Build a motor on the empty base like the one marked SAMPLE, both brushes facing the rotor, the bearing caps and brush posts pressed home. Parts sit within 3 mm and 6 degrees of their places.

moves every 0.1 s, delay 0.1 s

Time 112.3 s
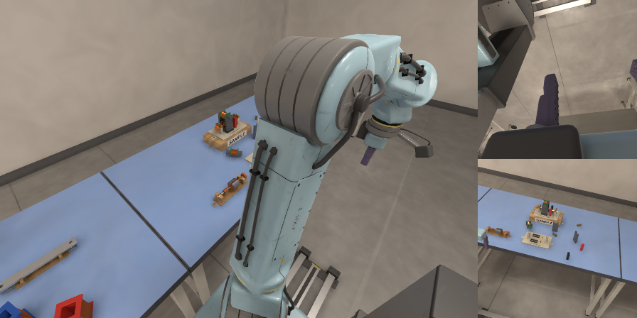C540 R580590355500600500565500576072e517521306

hold
B500498500
B500492500
B500484500
B500475500
B500468500
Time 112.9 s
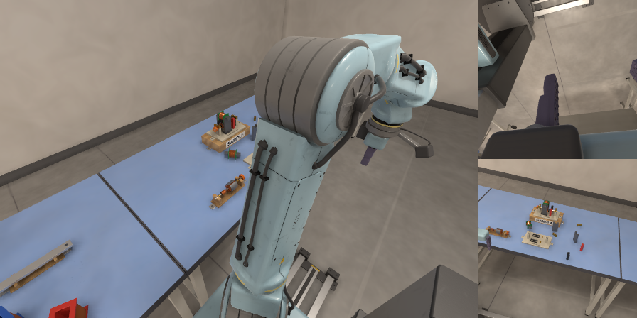C540 R580590355500600500565500576072e516521305

B500461500
B500455500
B500449499
B500444499
B500440500
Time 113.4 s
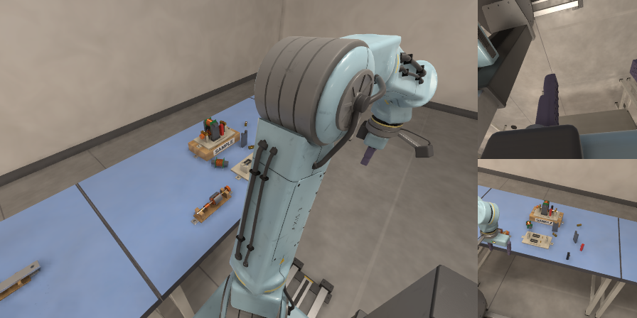C540 R580590355500600500565500576072e515521303

B500437500
B500435500
B500434500
B500432500
B500433499
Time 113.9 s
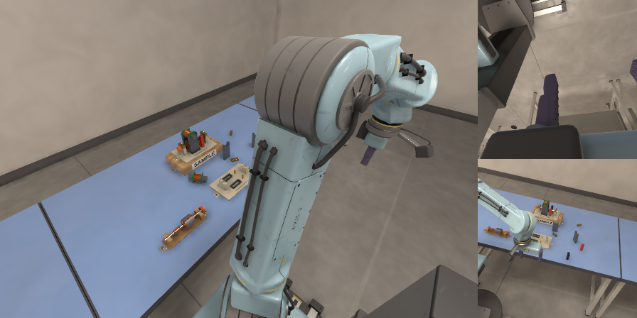C540 R580590355500600500565500576072e515521303

B500435499
B500438500
B500442500
B500445500
B501451500
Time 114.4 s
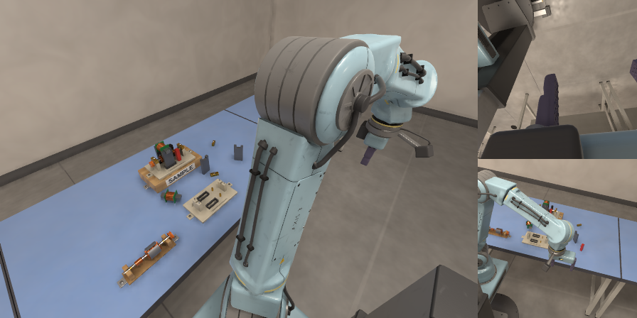C540 R580590355500600500565500576072e517521306

B501456500
B499463499
B499471499
B501479500
B501485500
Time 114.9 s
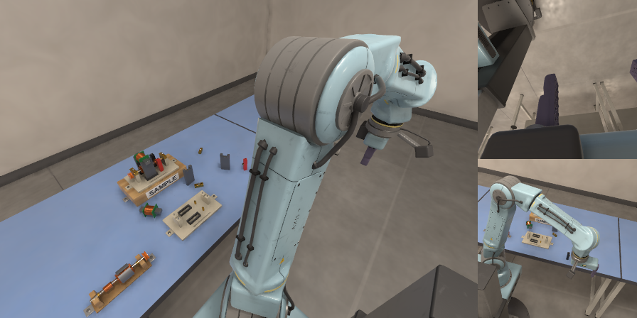C540 R580590355500600500565500576072e516521305

hold
hold
hold
hold
hold
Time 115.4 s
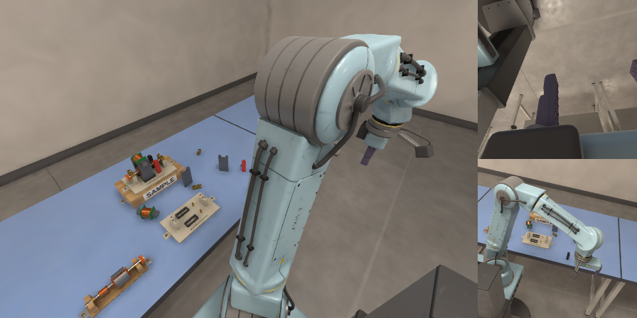C540 R580590355500600500565500576072e517521306

hold
R490504509500498500486
R479507518500496500500
R467511526500493500500
R460514529500491500500
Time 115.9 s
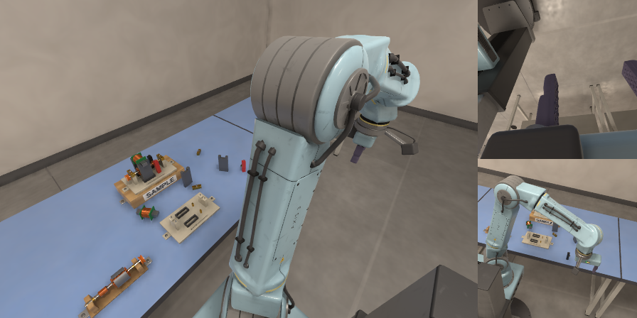C540 R575591359500600500563500578065e516521306

R454515529500489500500
R449516528500488500500
R448515524500488500500
R446516522500487500500
R445516518501486500500
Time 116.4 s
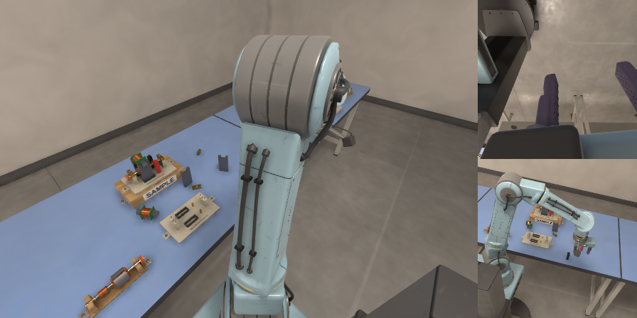C540 R546601375500600499543501590058e511521307

R444516515501485500500
R443516510500485500500
R443517507500485501500
R442517503500484501500
R442517499500483500500
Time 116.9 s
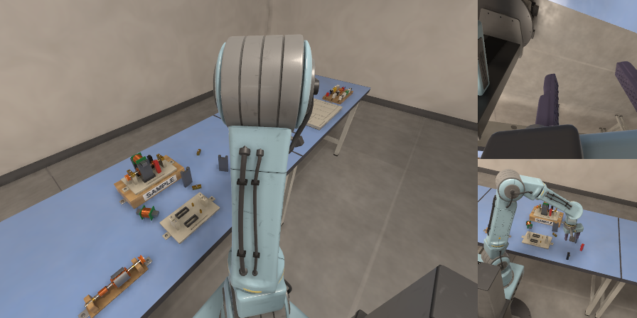C540 R515610381500600500515500599058e504521309

R443516495500484500500
R443517491500484500500
R443518487500483500500
R444518484500483501500
R447517481500484501500
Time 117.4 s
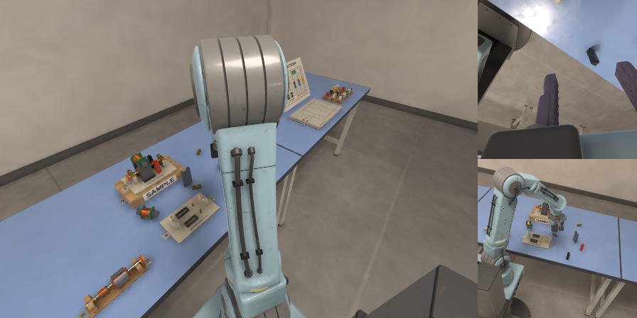C540 R483620376501600500483500599058e497522310

R447517477500484500500
R449517473501484500500
R452518470500485501500
R455518466500486501500
R457518464500486500500
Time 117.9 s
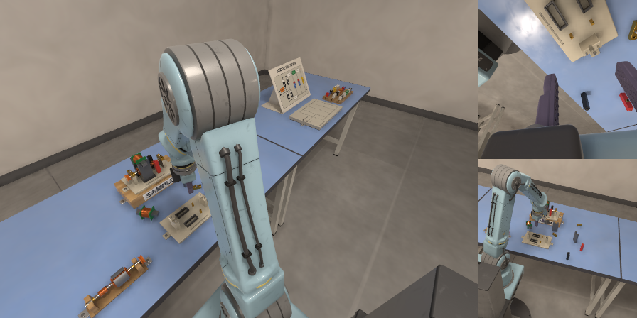C540 R455630361500600500454500589058e489523310

R459519460500486500500
R462520458500487501500
R466519455500488501500
R470519455500489500500
R474518458500490500500
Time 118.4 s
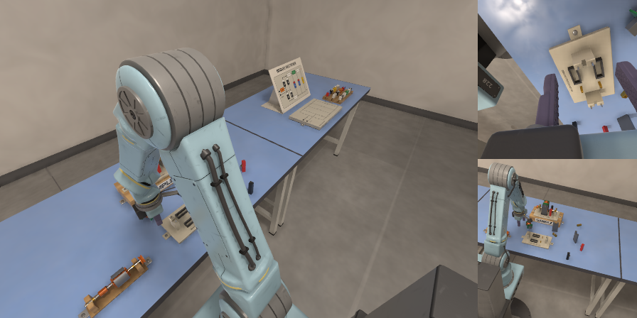C540 R434640337500600500433500575058e478525309

R481516463500492500500
R487515470500494501500
R491512479499496501500
R495507489
R498502497500500500500
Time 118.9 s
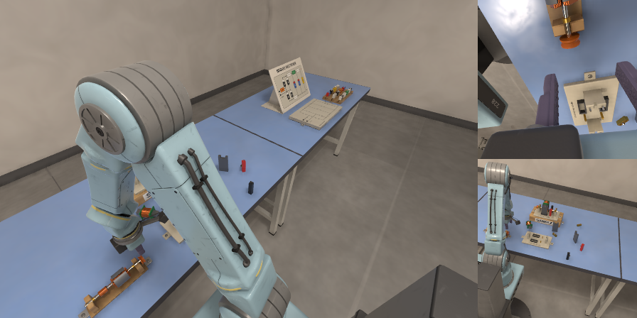C540 R426648321500600500425500566058e468528306

R500500500
hold
R499501499
R493504492
R486508483
R481513476500499500500
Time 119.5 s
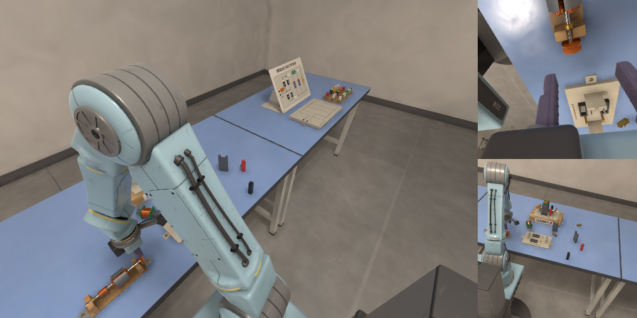C540 R424649319500600500425500566058e466529306

R479517473
R482518477
R486518483
R493519491
R498520498
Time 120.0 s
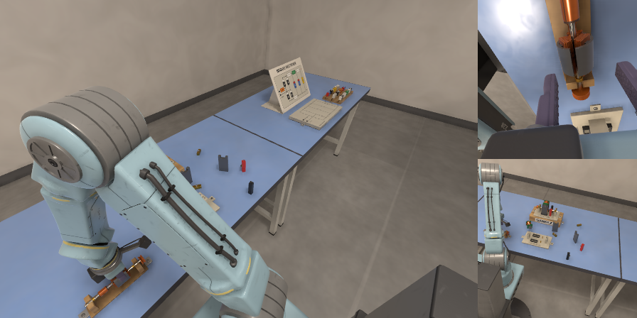C540 R415658307500600500424500565058e453535302

R500517500
R500513500
R499507502
R498504503
R498502502
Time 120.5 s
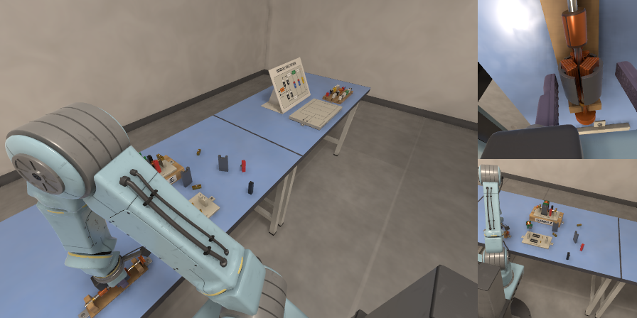C540 R414666306500600500424500565058e446540303

hold
hold
R500500500500500500460
R500500500500500500460
R500500500500500500460
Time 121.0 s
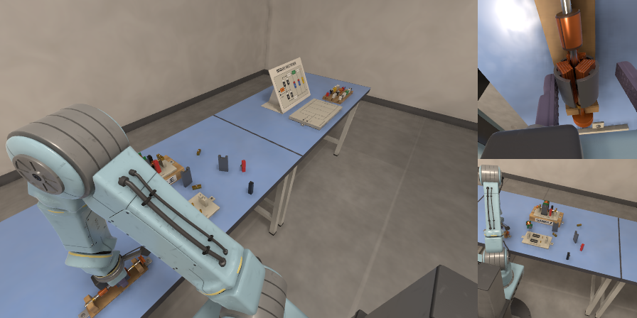C540 R414667307500600500424500565056e445540303

R500500500500500500460
R500500500500500500460
hold
hold
hold
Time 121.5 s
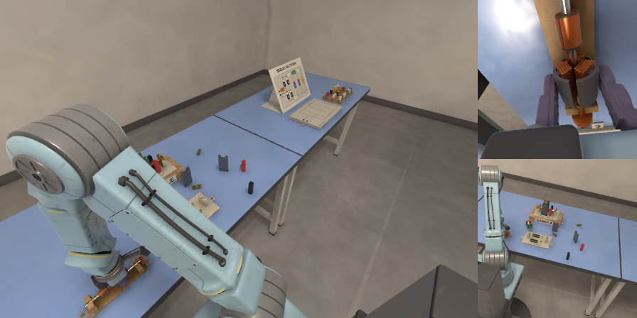C540 R414667307500600500424500565039e445540303

R500489499
R501478500500501500500
R503473504500509500500
R504475510500519500500e520485492
R508477517500528500500
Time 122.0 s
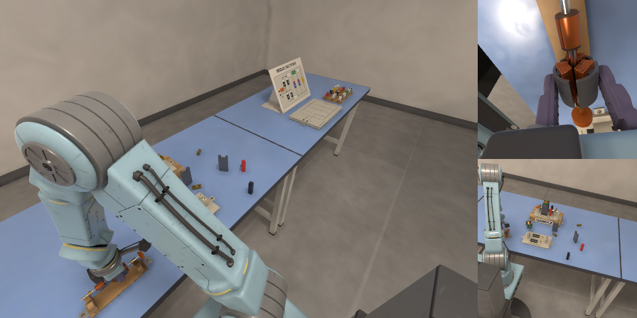C540 R414658308500600500431500573039e452536302

R512480523500533500500
R513485527500536500500
R513489526500536500500
R512491525501536500500
R512493525501536500500
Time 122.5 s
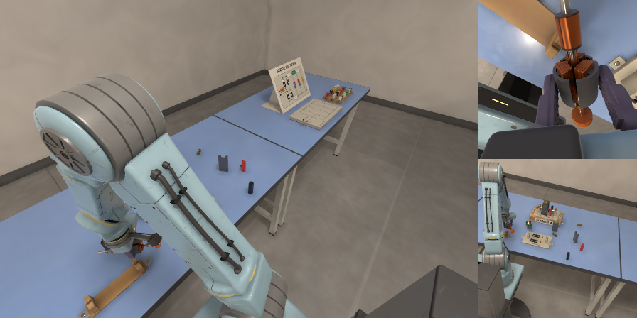C540 R421650321500600500490500599039e461530301

R512495524500537500500
R512496524500537500500
R512496524500537499500
R512497523500536499500
R511499523500536500500
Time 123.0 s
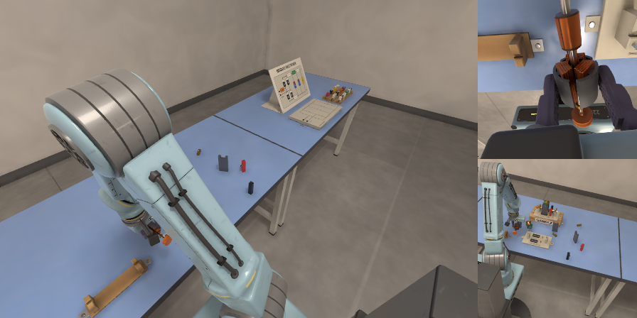C540 R427647335500600500558500582039e462530302

R512499523500536500500
R512499524500537500500
R512500524501537500500
R512501525500536499500e489507504
R513502525500536499500
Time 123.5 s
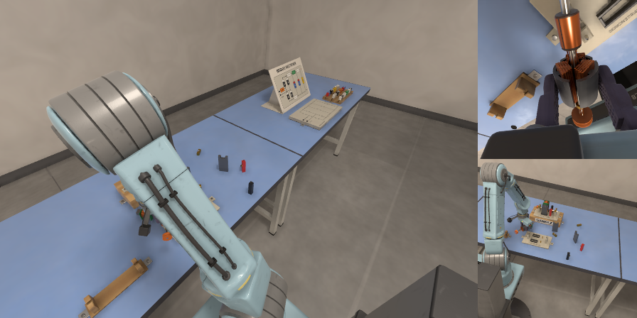C540 R434647348500600500597500524039e460531305

R513504526500537500500
R514505527500535500500
R515509529500536500500
R514512527500534500500
R511515521500528500500
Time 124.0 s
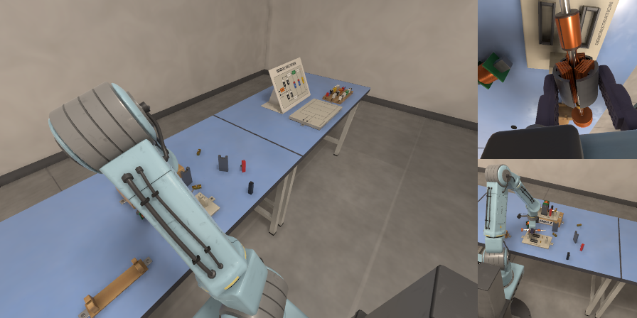C540 R440650361500600499593500462039e454537311

R507515514501520500500
R504510507501511500500
R501503502500503500500
hold
hold
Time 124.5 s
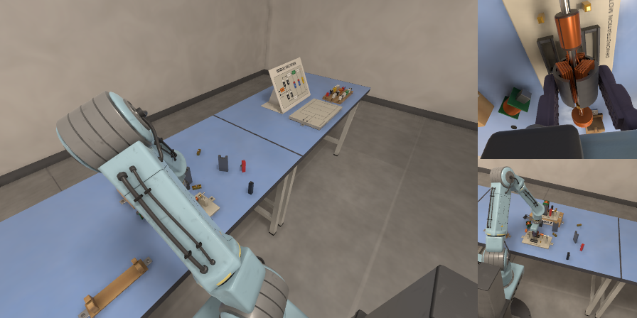C540 R444657368500600500575500434039e449542317

hold
hold
R500499499
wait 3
R500505501
R500511502
R500510502
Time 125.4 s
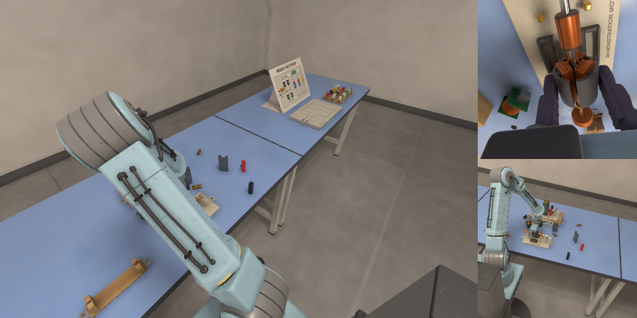C540 R444658368500600500576500435039e448543318

R500507501
R500504500
R500502499
R500502499
R500503500
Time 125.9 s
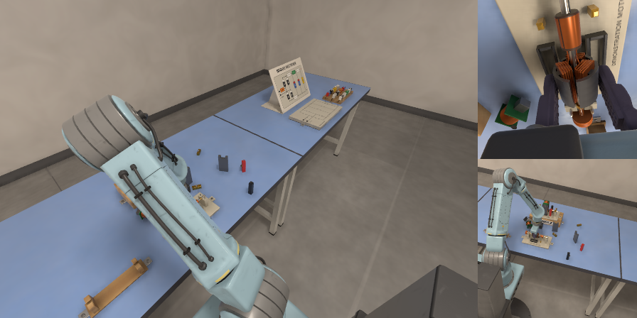C540 R444662369500600500576500435039e447545320

R500503500
hold
R500499500
hold
R500500500500500500510
R500500501500500500509
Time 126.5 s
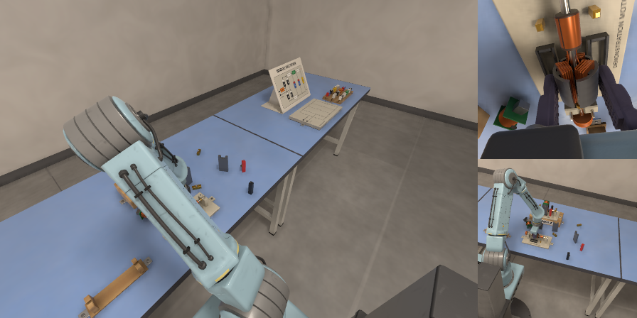C540 R443663369500600500576500435039e447546321

hold
hold
R499500500
hold
R500500500
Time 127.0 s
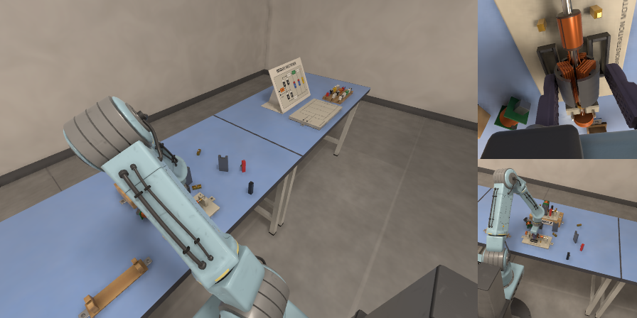C540 R443663369500600500576500435048e446546321

hold
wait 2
R499493500
R499486501
R499479501
R501476502
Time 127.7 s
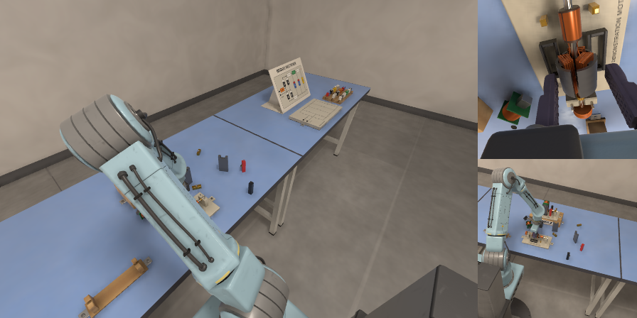C540 R443659369500600500576500435048e447544319

R508478510500503500500
R517481521500506500486
R525487530500509500500
R530490536500512500500
R532494539500514500500
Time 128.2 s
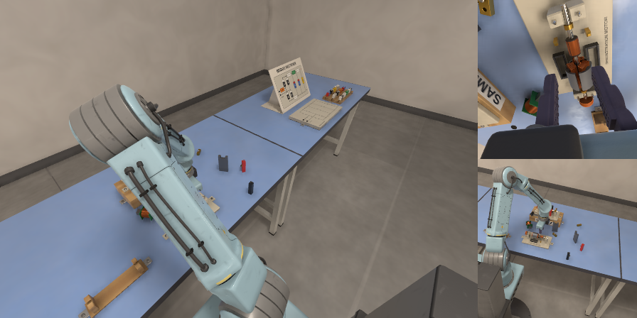C540 R451648379500600500568500427034e452541319

R532496540500515500500
R533497540500515500500e503515529
R533498540500516500500
R531499539500516500500
R532500539500516500500
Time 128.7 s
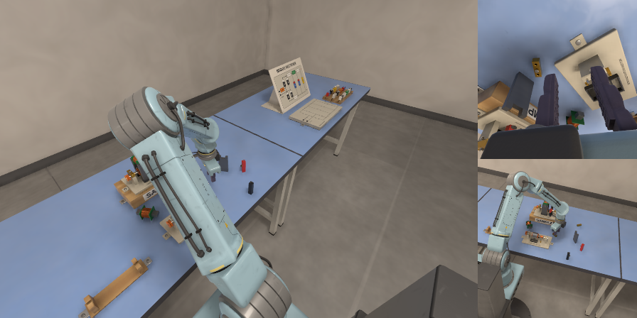C540 R469646402500600500544500410034e455547335

R533501540500516500500
R532502539501515500500
R532503538501514500500
R531504538500513500500
R528506535500511500500
